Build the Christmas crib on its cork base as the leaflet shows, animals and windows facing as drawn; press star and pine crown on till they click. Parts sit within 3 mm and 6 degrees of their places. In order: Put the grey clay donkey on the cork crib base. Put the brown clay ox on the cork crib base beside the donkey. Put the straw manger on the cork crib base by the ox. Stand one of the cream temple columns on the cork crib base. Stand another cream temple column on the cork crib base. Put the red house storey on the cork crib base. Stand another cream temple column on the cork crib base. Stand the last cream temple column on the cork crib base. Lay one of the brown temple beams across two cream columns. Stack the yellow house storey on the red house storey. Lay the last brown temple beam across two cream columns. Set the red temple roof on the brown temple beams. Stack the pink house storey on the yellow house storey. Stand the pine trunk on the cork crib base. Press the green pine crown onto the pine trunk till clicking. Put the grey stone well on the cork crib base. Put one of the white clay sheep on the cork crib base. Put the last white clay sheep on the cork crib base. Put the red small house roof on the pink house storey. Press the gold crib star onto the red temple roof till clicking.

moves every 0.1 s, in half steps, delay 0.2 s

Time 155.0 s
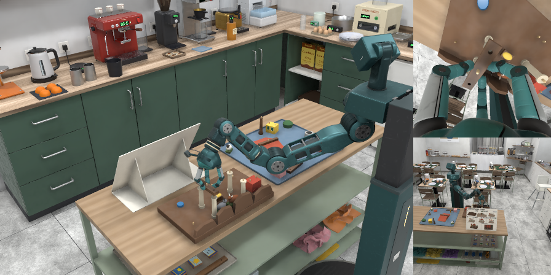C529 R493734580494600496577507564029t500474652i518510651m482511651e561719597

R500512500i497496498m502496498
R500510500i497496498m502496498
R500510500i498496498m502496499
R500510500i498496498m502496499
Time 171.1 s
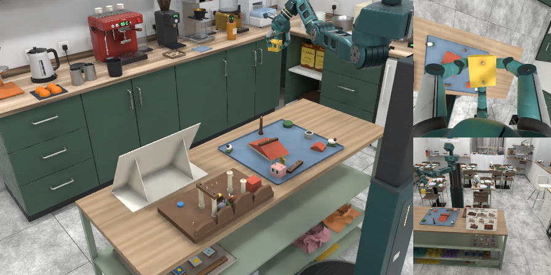C529 R581647757485594532590500543052t500464652i530517652m471517652e619617686

R496496498502496500500i492491497
R482496497508490500500i492491497
R462494495514480500500i492491497
R440494490522470499500i492491497
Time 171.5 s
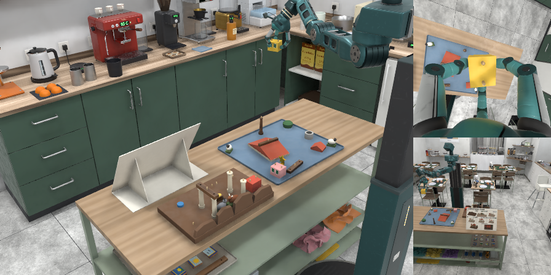C529 R580646757485593533590499544052t500464652i530517652m471517652e619617686

R422490484530460497500i492491497
R405492475538450495500i492491497
R395490467542444493500i492490497m506496498
R393492461544442489500i492490497m506496498
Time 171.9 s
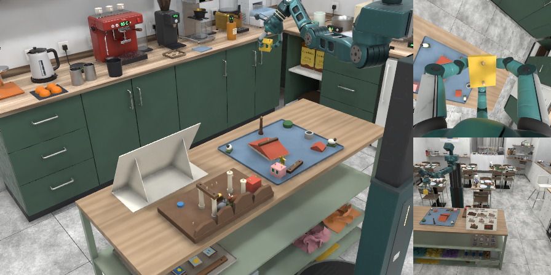C529 R566645755477587544577488563052t500464652i530517652m471517652e614621684

R395496455546442487500i492490497m506496498
R400500449546442485500i492490497m506496498
R404504445545442481500i492490497m506496498
R410506441545444479500i492490497m506496498
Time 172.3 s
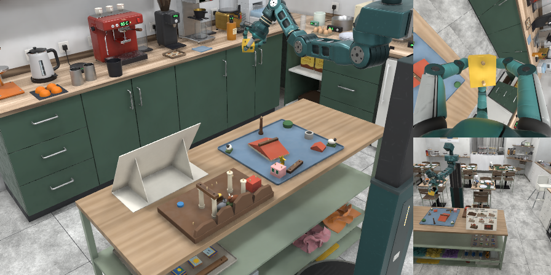C529 R544644747462572557543459580052t500464652i530517652m471517652e602627678

R414508437545446477500i492490497m506496498
R418508434547446477500i492490497m506496498
R420510432549448475500i492490497m506496498
R426514428549450473500i492490497m506496498
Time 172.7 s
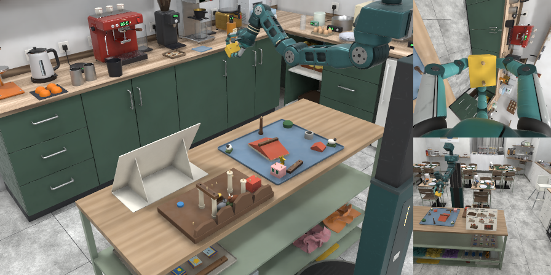C529 R525645735448560561502430571052t500464652i530517652m471517652e590634670

R432518422547450471500i492490497m506496498
R442524418545450467500i492490497m506496498
R447530414543450465500i492490497m506496498
R457536407541450461500i492490497m506496498
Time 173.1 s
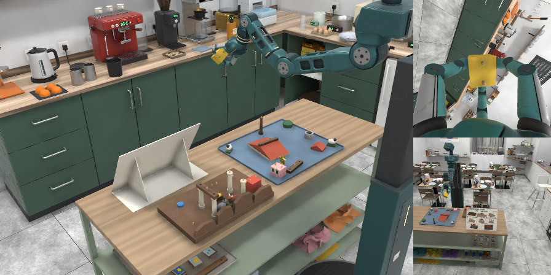C529 R509648719436551558465414537052t500464652i530517652m471517652e580641658

R463542403539450459500i492490497
R473552397535448457500i492490497
R481558393531448455500i492490497
R489566390527448453500i492490497
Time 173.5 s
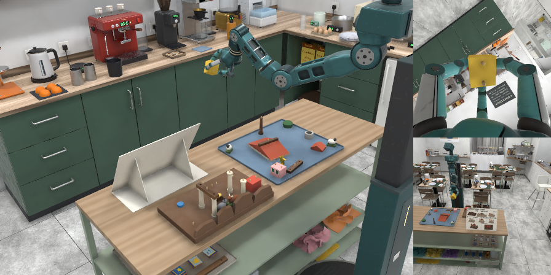C529 R500656699431554549435424494052t500464652i530517652m471517652e574649644

R497570388525450451500i492490497
R507576390521450451500i492490497
R515578392515450454500i492490497
R523582393511450454500i492490497
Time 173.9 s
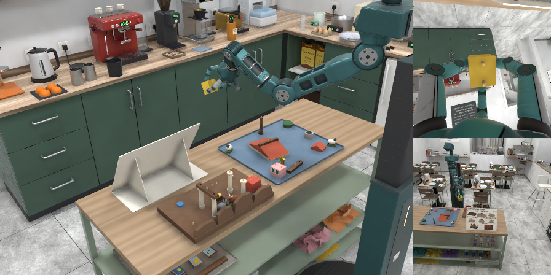C529 R498671676437569535424454455052t500465652i530517652m471517652e572658630

R529582397509452454500i492490497
R535584401505452454500i492490497
R541584405503452454500i492490497
R549586409499454452500i491490497
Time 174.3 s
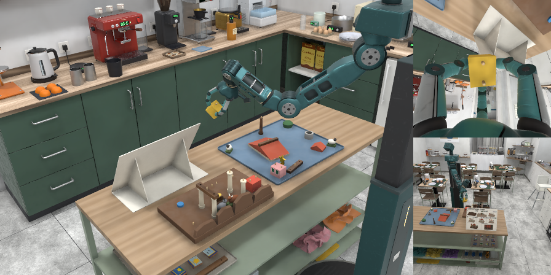C529 R504688653453586521435483426052t500465652i530517652m471517652e575667618

R555586412497454452500i491490497
R562586418495456452500i491490497
R568586422495456450500i491490497
R574586428492458448500i491490497
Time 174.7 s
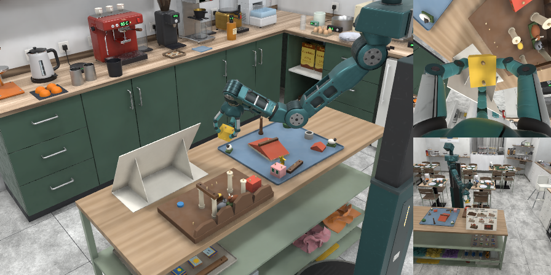C529 R515707634480598509461500408052t500465652i530517652m471517652e580674609

R578584436490460448500i491490496
R580578448491466450500i491490496
R573572460493470454500i491490496
R547568479495470466500i492490497
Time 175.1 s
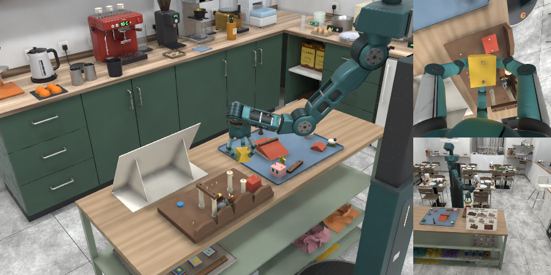C529 R532725619516599502491504400052t500465652i530517652m471517652e586679602

R520564493497468480500i493490497
R502554502500476492500i492490497
R494540504500486498500i492490497
R494520502i492490497
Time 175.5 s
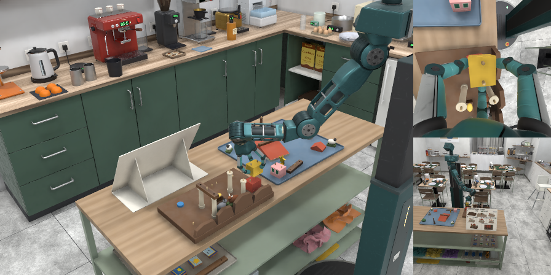C529 R541739615536593506513501401052t500465652i530517652m471517652e588681599

Ri492490497
Ri492490496
R500500500500500502500i492490496
Ri492490496
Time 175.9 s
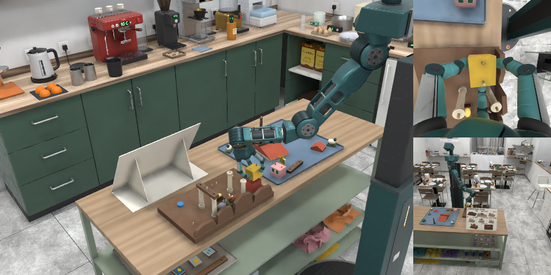C529 R540742616536593507517501401052t500465652i530517652m471517652e588680599

R500500500500500502500i492490497
R500502502502500508500i492490497
R500506502502502512500i492490497
R502508502i492490497
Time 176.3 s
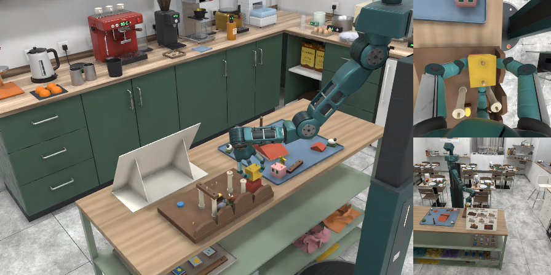C529 R540743616535594507517501401052t500465652i530517652m471517652e588681599

R502508500i492490497
R500510500500500502500i492490497
R498510500i491490497
R500510500500500500500i491490497
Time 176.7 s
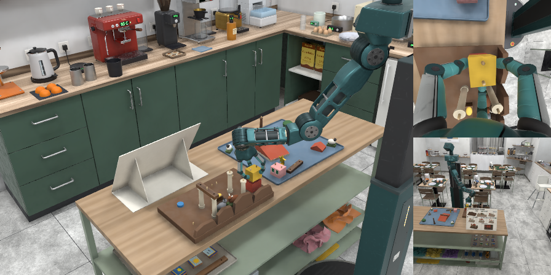C529 R540744616530595508516503401052t500465652i530517652m471517652e591683599

R500508500i491490497
R500508500i492490497
R500506500i492490497
Ri491490497
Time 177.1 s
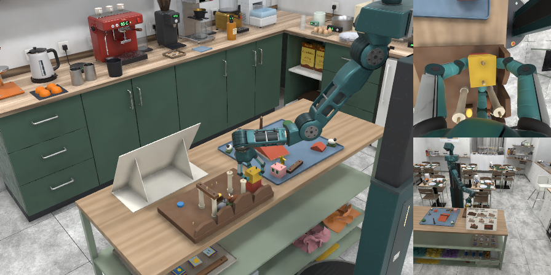C529 R540746616530595508516503401052t500465652i530517652m471517652e591683599

Ri491490496
Ri491490497
Rt500509498i492490497
Rt500506498i495493498m504498498
Rt500502500i498498500m501499500
Rt500499500i501500500m499500500
Rt500499500i501501500m499501500
Rt500498500i502501500m498501500
Rt500498500i502501500m497502500
Rt500494500i505503500m494504500
hold
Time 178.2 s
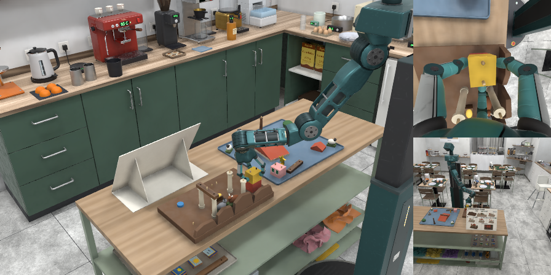C529 R540747616530595508516503401056t500462652i532518652m470517652e591683599

R500500500t500497500m495503500
Ri502501500
R500496500
R500482500
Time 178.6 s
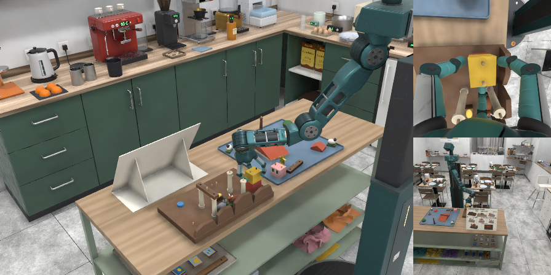C529 R540747616530595508516503401067t500457652i536521652m464521652e591683599

R500464500
R500442500
R502430504500502500500
R511436518500510502500
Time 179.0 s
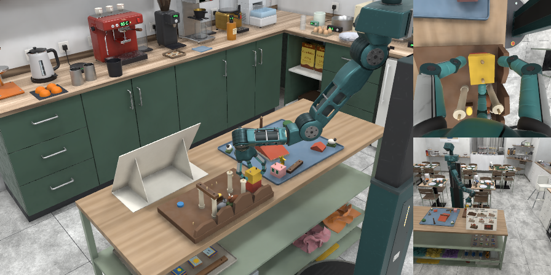C529 R540743616530595508516503401069t500457652i537521652m463521652e591683599

R521450539502520504500
R532468569504532510500t500504500i495497500m504498500
R543484591504540514500t500502500i498499500m502499500
R549496601507544518500i498499500
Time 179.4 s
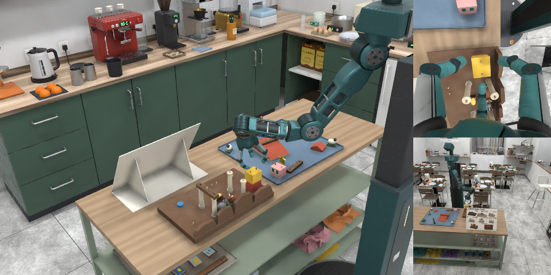C529 R542731620528596506509504400069t500457652i537521652m463521652e593684601

R553500600509544518500t500505499i494497499m506496499
R557504596509544518500t500504500i497498500m504498500
R563508590509544518500t500504500i496498500
R571514584509546518500t500504501i497499501m503498501
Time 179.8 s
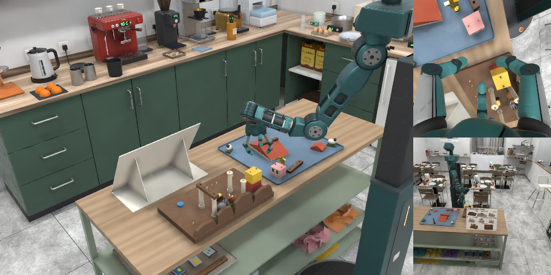C529 R551729639517598503478507403062t500460652i533519652m466520652e601688609

R576518578509548518500t500501500i499499500m501500500
R584522568509552518500t500504499i494497499m506497499
R588530557506554516500t500501500i499500500m502499500
R591542543504554514500t500503500i497498500m503498500
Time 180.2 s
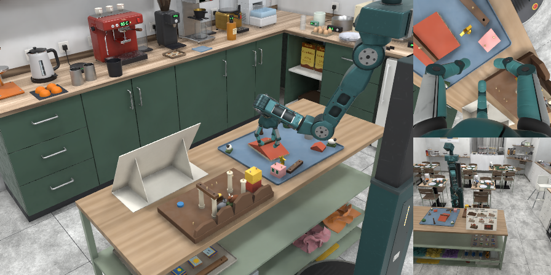C529 R565731657505600505446507416052t500466652i529517652m470517652e611692615

R589552527500554512500t500506499i494496498m506497499
R580564508496550506500t500500501i501501500m499500500
R568570492492544500500t500498501m498501501
R551568480492532496500
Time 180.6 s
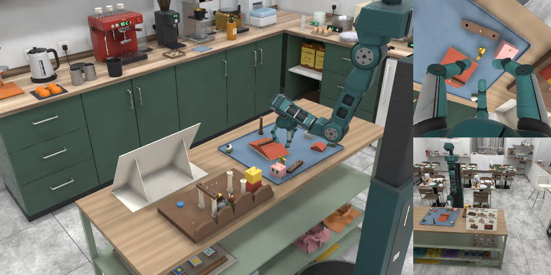C529 R584740667496600507418501443044t500469652i526515652m474515652e624696614

R535558477492522494500
R520548483494512494500
R510536492496506496500
R502520496
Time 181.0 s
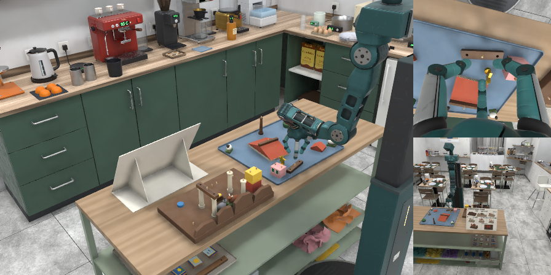C529 R595754663498600502406499466048t500467653i528516652m472516653e629697612

R500506500
hold
hold
R500512500t500501500m501500500
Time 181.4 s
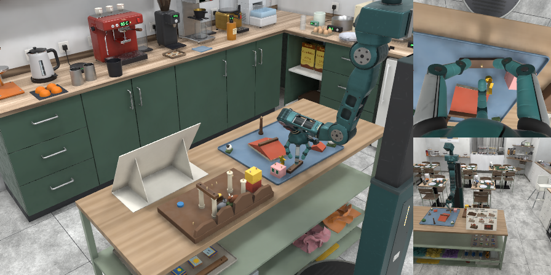C529 R597759662500600500405500468049t500467653i528516652m472516653e629697612

R500526500i499499501
R500536500
R500536502
R500530502
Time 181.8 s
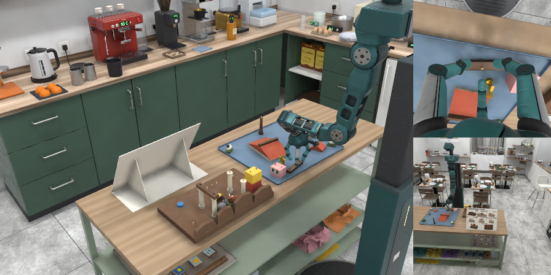C529 R597762662500600500405500468048t500468653i528516652m472516653e629697613

R500522500
R500518500
R500514500
R500508500
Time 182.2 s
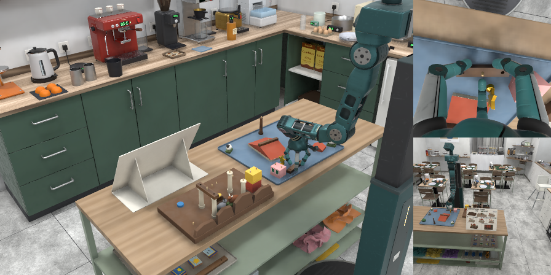C529 R597768663500600500405500468047t500468653i527516653m473516653e628696613

hold
hold
Rt500504500i497498500m503498500
Rt500506500i495497500m505497500
Rt500506500i495497500
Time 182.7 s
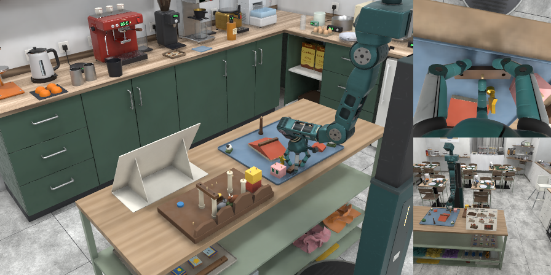C529 R597770663500600500405500468046t500468653i527516653m473516653e627696614

Rt500506500i495497500m505497500
Rt500502500i498499500m502499500
Rt500504498i495497498m505497498
Rt500506497i491495496m509495496
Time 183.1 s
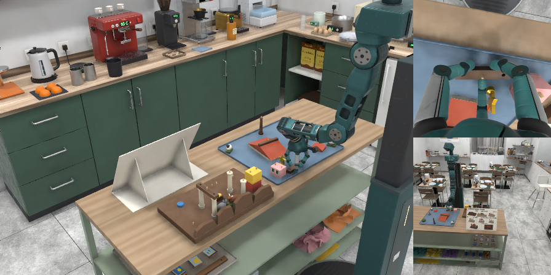C529 R597769663500600500405500468034t500475653i522513653m477513653e627696614

hold
Rt500506498i492496497m509495496
hold
hold
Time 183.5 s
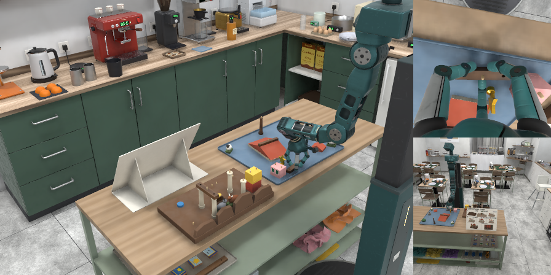C529 R597770663500600500405500468029t500478651i518510651m478513653e627696614

R500484500
R498464500
R496444498500498500500
R488430500500494500500
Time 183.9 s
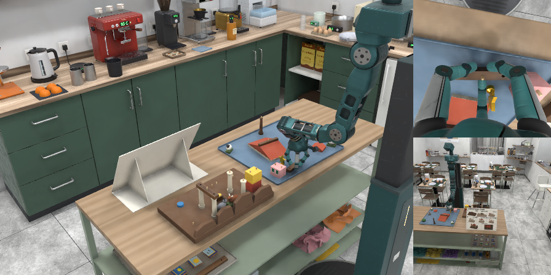C529 R597767663500600500405500468028t500480651i517510651m477513653e628696613

R470422507504484504500
R452420513506474506500
R438426510508468506500
R430434506508466504500
